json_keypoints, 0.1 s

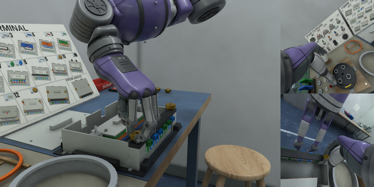R 335 36 69, 0 0 -100, -93 37 0, 15, tips 15 32 124, 24 62 125, 6 61 125, -10 40 63. L 412 353 255, 0 0 -100, -100 0 0, 96, tips 15 12 123, 21 -106 124, 4 -106 125, -13 -107 122. Base. Camera 156 400 245, 41 -88 -25, -91 -42 -1
{"right": {"points": [334.9, 36.3, 189.3, 351.0, 29.7, 69.3, 318.6, 42.6, 69.3], "thumb": [15.4, 31.8, 124.0], "index": [23.9, 62.1, 125.1], "middle": [6.1, 61.3, 124.7], "ring": [-10.3, 40.3, 62.7]}, "left": {"points": [411.7, 352.7, 374.9, 353.7, 352.9, 254.9, 469.7, 352.8, 254.8], "thumb": [15.0, 12.0, 123.1], "index": [21.1, -105.7, 124.2], "middle": [3.9, -106.2, 125.3], "ring": [-12.6, -106.9, 121.5]}, "base": [0.0, 0.0, 0.000]}

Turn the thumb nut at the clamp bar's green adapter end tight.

{"right": {"points": [334.9, 36.3, 189.3, 343.7, 31.4, 69.3, 325.8, 40.8, 69.3], "thumb": [18.4, 62.7, 110.0], "index": [20.9, 45.1, 119.1], "middle": [5.1, 46.3, 117.7], "ring": [-10.3, 40.4, 61.3]}, "left": {"points": [411.5, 352.7, 375.0, 353.5, 352.9, 255.0, 469.5, 352.8, 255.0]}, "base": [0.0, -0.2, 0.000]}
